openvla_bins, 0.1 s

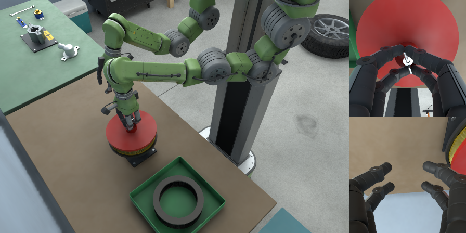R -272 -127 1115, -26 74 62, 57 64 -52, 46, tips 18 -31 146, 18 31 147, -18 31 147, -18 -31 146. L -168 22 1024, 0 64 77, -62 -60 50, 0, tips 19 2 144, 18 -12 147, -18 -2 144, -18 12 147. Base. Camera 983, 0 -63 -77

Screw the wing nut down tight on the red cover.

128 128 128 128 128 128 93 128 128 128 128 128 128 128 128 128 128 128 128 128 128 128 128 128 128 0 129 129 128 128 126 128 128 126 128 128 130 128 128 128 128
